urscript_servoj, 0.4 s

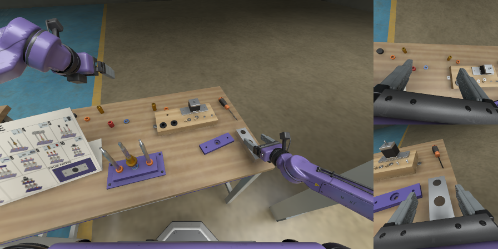R joints 109 97 39 129 -16 24 80, 499 -318 82, 87 24 -43, 27 -96 0, 80. L joints 161 59 38 111 71 70 31, 573 310 372, 71 5 -71, 7 -100 0, 94. Torso joints 684. Base. Head 0 50. Camera 126 -1 636, 64 0 -77, 0 -100 0
servoj([1.9054, 1.6844, 0.6816, 2.2558, -0.2813, 0.4212, 1.4028]) # right
rq_move(37) # right
servoj([2.8090, 1.0229, 0.6594, 1.9439, 1.2363, 1.2273, 0.5325]) # left
rq_move(0) # left
set_torso([0.684])
set_base([0.000, 0.000, 0.0000])
set_head([-0.0011, 0.8720])

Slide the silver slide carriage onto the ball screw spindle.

servoj([1.9207, 1.7042, 0.6425, 2.2435, -0.3706, 0.3891, 1.4731]) # right
servoj([2.8095, 1.0224, 0.6590, 1.9444, 1.2354, 1.2277, 0.5335]) # left
set_base([0.000, 0.000, -0.0004])
